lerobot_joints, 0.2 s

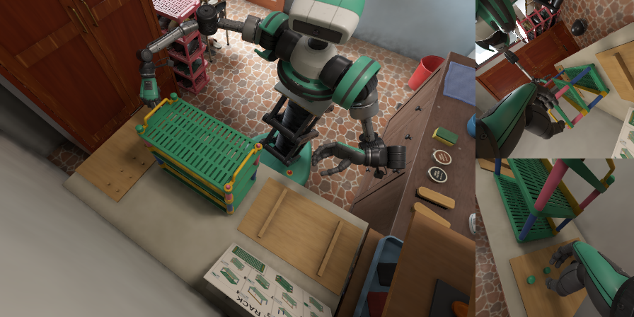R joints 108 67 -105 67 125 -63 -55, 574 -429 971, 0 0 -100, 70 72 0, 27, tips 15 26 124, 24 68 125, 6 68 125, -9 40 66, -22 39 59. L joints 11 38 40 126 106 -92 -125, 418 299 1115, 91 -35 -22, 40 88 27, 34, tips 15 -22 124, 21 -71 125, 4 -71 125, -13 -72 121, -27 -74 109. Torso joints 241. Base. Camera 853 318 1820, -34 -31 -89, -68 73 1
{"right_j1.pos": 108.4, "right_j2.pos": 67.4, "right_j3.pos": -104.9, "right_j4.pos": 67.2, "right_j5.pos": 125.2, "right_j6.pos": -63.3, "right_j7.pos": -54.7, "right_grip.pos": 29, "right_thumb_x.pos": 14.6, "right_thumb_y.pos": 25.6, "right_thumb_z.pos": 124.5, "right_index_x.pos": 23.9, "right_index_y.pos": 68.0, "right_index_z.pos": 125.5, "right_middle_x.pos": 6.4, "right_middle_y.pos": 68.1, "right_middle_z.pos": 125.0, "right_ring_x.pos": -9.5, "right_ring_y.pos": 40.5, "right_ring_z.pos": 65.6, "right_little_x.pos": -21.6, "right_little_y.pos": 39.5, "right_little_z.pos": 59.1, "left_j1.pos": 11.2, "left_j2.pos": 38.0, "left_j3.pos": 39.8, "left_j4.pos": 126.3, "left_j5.pos": 106.2, "left_j6.pos": -92.3, "left_j7.pos": -125.5, "left_grip.pos": 35, "left_thumb_x.pos": 15.4, "left_thumb_y.pos": -22.4, "left_thumb_z.pos": 124.5, "left_index_x.pos": 20.8, "left_index_y.pos": -71.1, "left_index_z.pos": 125.0, "left_middle_x.pos": 4.4, "left_middle_y.pos": -71.0, "left_middle_z.pos": 125.3, "left_ring_x.pos": -12.8, "left_ring_y.pos": -71.9, "left_ring_z.pos": 121.2, "left_little_x.pos": -27.2, "left_little_y.pos": -73.6, "left_little_z.pos": 109.3, "t1.pos": 240.7, "forward.pos": 0.0, "left.pos": 0.0, "turn_left.pos": 0.0}

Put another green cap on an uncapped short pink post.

{"right_j1.pos": 101.3, "right_j2.pos": 68.7, "right_j3.pos": -104.9, "right_j4.pos": 69.3, "right_j5.pos": 125.3, "right_j6.pos": -54.0, "right_j7.pos": -53.7, "right_grip.pos": 37, "right_thumb_x.pos": 14.6, "right_thumb_y.pos": 20.6, "right_thumb_z.pos": 124.5, "right_index_x.pos": 23.9, "right_index_y.pos": 73.0, "right_index_z.pos": 125.5, "right_middle_x.pos": 6.4, "right_middle_y.pos": 73.1, "right_middle_z.pos": 125.0, "right_ring_x.pos": -9.5, "right_ring_y.pos": 40.6, "right_ring_z.pos": 65.7, "right_little_x.pos": -21.5, "right_little_y.pos": 39.4, "right_little_z.pos": 59.1, "left_j1.pos": 11.1, "left_j2.pos": 38.0, "left_j3.pos": 39.8, "left_j4.pos": 126.2, "left_j5.pos": 106.1, "left_j6.pos": -92.3, "left_j7.pos": -125.6, "left_grip.pos": 35, "left_thumb_x.pos": 15.6, "left_thumb_y.pos": -22.3, "left_thumb_z.pos": 123.9, "left_index_x.pos": 20.8, "left_index_y.pos": -71.6, "left_index_z.pos": 125.1, "left_middle_x.pos": 4.4, "left_middle_y.pos": -71.0, "left_middle_z.pos": 124.7, "left_ring_x.pos": -12.8, "left_ring_y.pos": -72.0, "left_ring_z.pos": 121.2, "left_little_x.pos": -26.9, "left_little_y.pos": -73.4, "left_little_z.pos": 109.3, "t1.pos": 240.8, "forward.pos": 0.1, "left.pos": -0.1, "turn_left.pos": 0.0}
